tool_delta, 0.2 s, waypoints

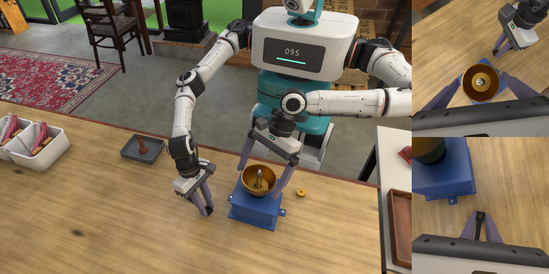R -54 798 498, 22 96 -18, -63 0 -78, 25. L 107 672 510, -33 91 -26, -63 0 78, 128. Base. Camera 1695, -5 69 72, 100 7 0

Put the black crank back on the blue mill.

R510500467500501501475 L507501471501500501500 B499500500
